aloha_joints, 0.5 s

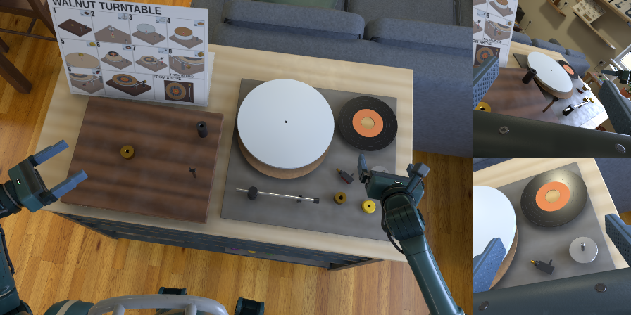R joints 37 77 -29 114 -126 58 40, 537 -399 192, 78 -2 -62, -5 -100 -3, 110. L joints -2 40 38 125 -76 65 -9, 417 315 285, 71 -70 -7, -62 -67 40, 110. Torso joints 422. Base. Camera 195 -79 1137, 31 4 -95, 14 -99 0
[-0.043, 0.704, 0.660, 2.174, -1.320, 1.136, -0.159, 1.00, 0.640, 1.342, -0.512, 1.994, -2.195, 1.020, 0.704, 1.00, 0.422, 0.000, 0.000, 0.000]

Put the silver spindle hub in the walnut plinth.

[-0.044, 0.703, 0.660, 2.173, -1.321, 1.136, -0.161, 1.00, 0.626, 1.394, -0.527, 1.962, -2.192, 1.008, 0.715, 1.00, 0.423, 0.000, 0.000, 0.000]
